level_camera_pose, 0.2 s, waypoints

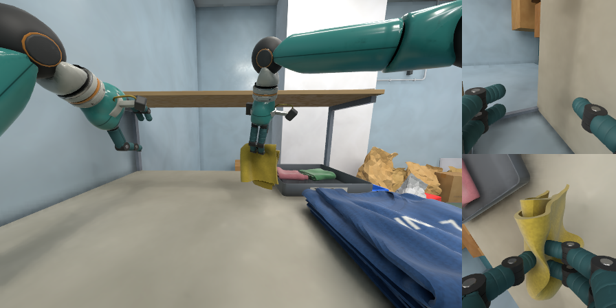R 88 52 467, 3 89 45, -41 42 -81, 5, tips 0 -11 143, 12 11 145, -12 11 145. L -238 2 408, 3 43 90, -3 90 -43, 69, tips 0 44 145, 12 -42 146, -12 -43 146. Base. Head -6 9. Camera 235, 0 15 99, 100 0 0
R522513367503589545459542419005t500500500i500500500m500500500 L441500352503543590497590457069t500500500i500500500m500500500 B500500500 E500500

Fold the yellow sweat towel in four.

R527513369504587550467548419000t500508497i500493497m500494498 L441500352503543590497590457070
